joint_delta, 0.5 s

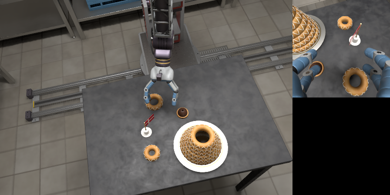R joints 19 51 128 -1 -39 90, 703 -184 117, 61 -21 -77, -33 -95 0, 93, tips 18 -55 147, 18 54 147, -18 54 147, -18 -54 147. Torso joints 571. Camera 1222 -246 1075, -49 0 -87, 18 98 -10

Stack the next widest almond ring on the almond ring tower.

R547593510504394497502t500500500i500502500m500501500r500499500
